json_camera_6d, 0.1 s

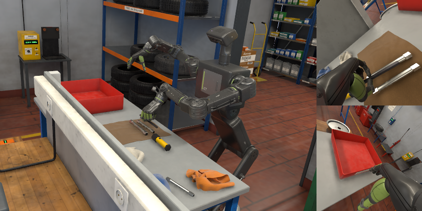R -147 -254 2139, -9 93 35, -95 -18 25, 96, tips 15 -12 123, 21 106 124, 4 106 125, -13 107 122, -28 104 102. L -61 98 1848, -8 93 36, 82 -14 56, 1, tips 18 -34 107, 21 -54 109, 7 -45 63, -10 -43 56, -22 -42 51. Base. Camera 1670, 8 -93 -36
{"right": {"position": [-0.147, -0.254, 2.139], "rotation": [-0.297, 0.309, -0.903, -0.951, -0.181, 0.251], "gripper": 0.096, "thumb": [0.015, -0.012, 0.123], "index": [0.021, 0.106, 0.124], "middle": [0.004, 0.106, 0.125], "ring": [-0.013, 0.107, 0.122], "little": [-0.028, 0.104, 0.102]}, "left": {"position": [-0.061, 0.098, 1.848], "rotation": [-0.570, -0.336, 0.750, 0.818, -0.145, 0.557], "gripper": 0.001, "thumb": [0.018, -0.034, 0.107], "index": [0.021, -0.054, 0.109], "middle": [0.007, -0.045, 0.063], "ring": [-0.010, -0.043, 0.056], "little": [-0.022, -0.042, 0.051]}, "base": [0.000, 0.000, 0.000]}

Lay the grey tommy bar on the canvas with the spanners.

{"right": {"position": [-0.147, -0.254, 2.139], "rotation": [-0.297, 0.308, -0.904, -0.951, -0.182, 0.251], "gripper": 0.096, "thumb": [0.015, -0.012, 0.123], "index": [0.021, 0.106, 0.124], "middle": [0.004, 0.106, 0.125], "ring": [-0.013, 0.107, 0.122], "little": [-0.028, 0.104, 0.102]}, "left": {"position": [-0.076, 0.095, 1.869], "rotation": [-0.569, -0.339, 0.749, 0.818, -0.142, 0.558], "gripper": 0.000, "thumb": [0.018, -0.040, 0.104], "index": [0.021, -0.047, 0.104], "middle": [0.007, -0.045, 0.064], "ring": [-0.010, -0.044, 0.056], "little": [-0.021, -0.042, 0.051]}, "base": [0.000, 0.000, 0.000]}
